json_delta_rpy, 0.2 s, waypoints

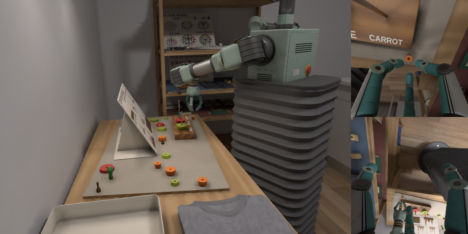R 349 -263 1137, 0 0 -100, -64 77 0, 142, tips 0 -82 147, 71 41 147, -71 41 147. L 542 57 881, 0 0 -100, 100 6 0, 31, tips 0 24 146, 20 -11 147, -20 -12 146. Base. Camera -546 1075 1306, 74 -60 -30, -63 -77 -3

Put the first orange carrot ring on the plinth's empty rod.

{"right": {"position": {"x": 0.1, "y": -0.2, "z": -0.1}}, "left": {"position": {"x": -0.3, "y": -0.6, "z": 0.0}, "rotation": {"roll": 0.1, "pitch": 0.1, "yaw": 0.5}, "thumb": {"thumb_x": 0.0, "thumb_y": 0.2, "thumb_z": 0.1}, "index": {"index_x": -0.5, "index_y": 0.1, "index_z": -0.2}, "middle": {"middle_x": -0.4, "middle_y": -0.1, "middle_z": 0.1}}}
